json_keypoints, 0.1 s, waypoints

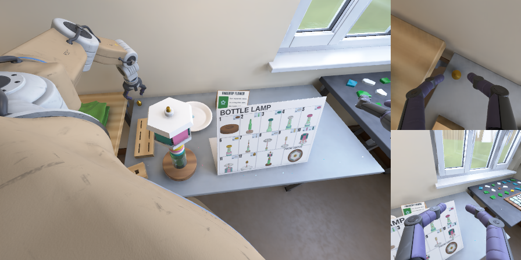R 568 -119 396, 88 35 -34, 37 -93 -1, 38, tips 0 -27 146, 0 27 146. L 355 713 76, 9 36 -93, 97 -24 0, 46, tips 0 31 146, 0 -31 147. Base. Head 40 55. Camera 76 49 664, 44 37 -82, 64 -77 0
{"right": {"points": [463.2, -160.8, 436.1, 557.6, -92.4, 395.7, 578.7, -145.9, 395.4], "thumb": [0.0, -27.3, 145.7], "index": [0.0, 26.8, 146.1]}, "left": {"points": [344.8, 669.6, 187.8, 387.0, 705.2, 76.3, 323.3, 721.0, 76.6], "thumb": [0.0, 31.0, 146.4], "index": [0.0, -31.2, 146.8]}, "base": [0.0, 0.0, 0.000], "head": [0.698, 0.962]}

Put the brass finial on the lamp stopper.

{"right": {"points": [463.1, -160.6, 435.7, 558.0, -92.6, 395.6, 578.9, -146.4, 395.2], "thumb": [0.0, -27.4, 145.8], "index": [0.0, 27.0, 146.3]}, "left": {"points": [342.8, 669.0, 183.9, 385.6, 705.1, 72.8, 322.2, 720.6, 72.6]}, "base": [-0.2, -0.2, 0.001], "head": [0.687, 0.959]}
